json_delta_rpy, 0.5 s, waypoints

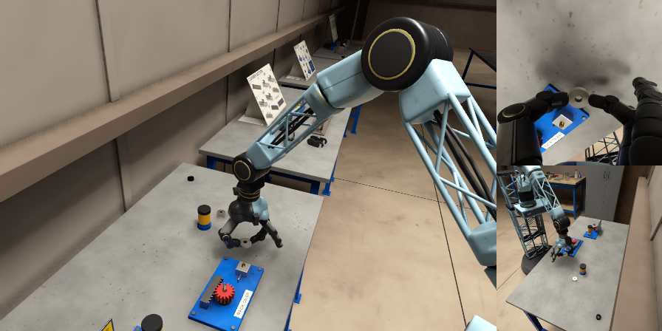R 741 -65 49, 1 0 -100, -39 -92 0, 31, tips 0 -29 158, 30 102 173, 0 25 159, -30 102 174. Base. Camera 188 527 773, 60 -63 -49, -70 -71 6

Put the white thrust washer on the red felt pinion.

{"arm": {"position": {"x": -62.2, "y": 98.7, "z": 40.2}, "rotation": {"roll": 0.0, "pitch": 0.3, "yaw": -1.0}, "grip": 0.11, "thumb": {"thumb_x": 0.0, "thumb_y": 3.7, "thumb_z": -1.6}, "index": {"index_x": 0.0, "index_y": -7.5, "index_z": 3.5}, "middle": {"middle_x": 0.0, "middle_y": -5.6, "middle_z": -2.0}, "ring": {"ring_x": 0.0, "ring_y": -3.6, "ring_z": 1.2}}}
